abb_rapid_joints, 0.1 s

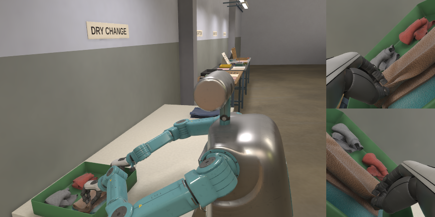R joints 83 26 -91 90 21 -65 82, 649 -93 860, 28 0 -96, 96 0 28, 0, tips 14 37 124, 22 53 126, 5 53 125. L joints 69 26 -71 90 15 -67 66, 654 109 859, 28 0 -96, -96 1 -28, 2, tips 15 -41 123, 21 -59 125, 4 -57 125. Torso joints 252. Base. Camera -24 900 1539, 35 -90 -26, -93 -35 -5
T_ROB_R: MoveAbsJ [83.0,25.7,-91.1,89.6,21.3,-65.1,81.5], vmax, fine, tool0;
T_ROB_R: g_MoveTo 0.4;
T_ROB_R: Set_thumb [14.3,37.4,124.2];
T_ROB_R: Set_index [21.6,52.8,126.1];
T_ROB_R: Set_middle [4.9,52.9,125.4];
T_ROB_L: MoveAbsJ [69.0,25.8,-70.8,89.6,14.6,-67.3,66.1], vmax, fine, tool0;
T_ROB_L: g_MoveTo 2.3;
T_ROB_L: Set_thumb [15.5,-40.7,123.1];
T_ROB_L: Set_index [20.6,-58.7,125.5];
T_ROB_L: Set_middle [3.8,-57.3,125.1];
Set_torso [251.5];
Set_base [0.0,0.0,0.0];

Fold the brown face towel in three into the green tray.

T_ROB_R: MoveAbsJ [83.1,25.9,-90.8,90.1,22.4,-65.5,81.1], vmax, fine, tool0;
T_ROB_R: g_MoveTo 25.7;
T_ROB_R: Set_thumb [15.3,24.9,124.2];
T_ROB_R: Set_index [21.1,68.4,125.5];
T_ROB_R: Set_middle [4.0,69.3,125.9];
T_ROB_L: MoveAbsJ [69.1,25.7,-70.6,89.7,15.6,-68.2,65.8], vmax, fine, tool0;
T_ROB_L: g_MoveTo 25.7;
T_ROB_L: Set_thumb [15.5,-24.6,124.0];
T_ROB_L: Set_index [21.1,-68.3,125.3];
T_ROB_L: Set_middle [3.9,-68.6,125.0];
Set_base [0.0,-0.3,0.0];
